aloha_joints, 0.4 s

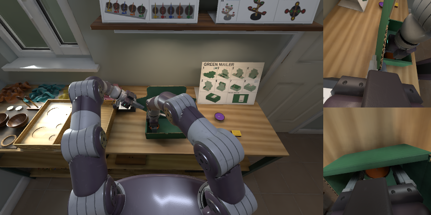R joints -30 39 41 58 0 42 -62, 473 45 17, 0 1 -100, 100 2 0, 79. L joints 12 51 13 71 -128 -71 49, 548 124 131, -1 -76 -65, -100 0 2, 7. Torso joints 659. Base. Head 0 50. Camera 21 2 751, 64 0 -77, 0 -100 0
[0.210, 0.889, 0.220, 1.234, -2.234, -1.231, 0.854, 0.07, -0.516, 0.684, 0.714, 1.005, 0.003, 0.730, -1.078, 0.84, 0.659, 0.000, 0.000, 0.000, 0.001, 0.871]

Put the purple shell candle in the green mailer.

[0.211, 0.890, 0.220, 1.233, -2.234, -1.232, 0.855, 0.00, -0.513, 0.527, 0.671, 1.080, -0.002, 0.855, -1.081, 0.84, 0.659, 0.000, 0.000, 0.000, 0.000, 0.871]
